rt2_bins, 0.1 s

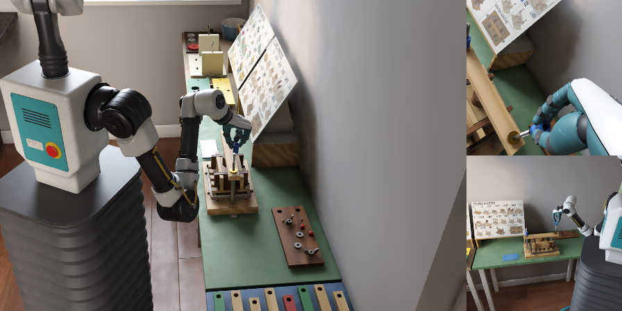R 389 -324 280, 2 -1 -100, 87 -50 2, 7, tips 15 34 124, 23 51 125, 7 61 125, -10 43 57, -21 41 52. Base. Camera -898 -841 1195, 76 31 -57, 40 -92 3

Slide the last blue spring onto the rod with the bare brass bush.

0 128 129 127 126 129 128 255 128 128 128 128 128 128 128 128 128 128 128 128 128 128 128 128 128 128
